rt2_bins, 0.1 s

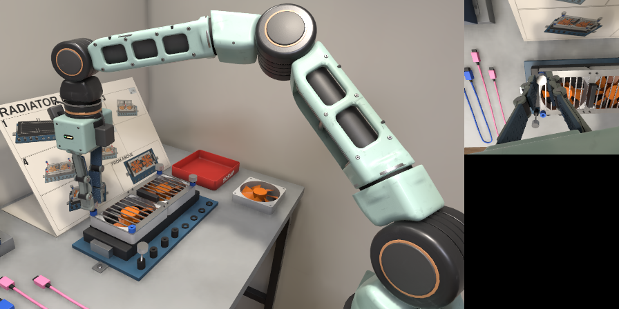R 611 116 110, 0 0 -100, 39 -92 0, 19. Base. Camera 54 441 505, 51 -75 -42, -80 -59 9

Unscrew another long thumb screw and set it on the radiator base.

0 128 128 135 128 128 112 234 128 128 128
